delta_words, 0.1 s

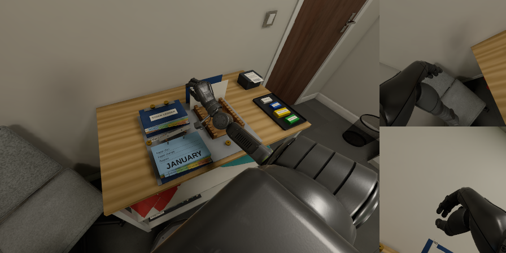R 2 425 582, -50 35 79, -20 -94 29, 8, tips 15 35 124, 23 58 125, 6 58 125, -10 40 66, -21 39 59. L -465 221 235, 0 100 0, 62 0 -79, 96, tips 15 12 123, 21 -106 124, 4 -106 125, -13 -107 122, -28 -104 102. Base. Head -38 50. Camera 662, 0 77 64, 100 0 0

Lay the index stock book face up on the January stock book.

R right 25 up 4 away 57 tipnear 6 ccw 2 tipright 5 close 1t499499500i500500500m500500500r500500500l500500500 L right 0 B500500500
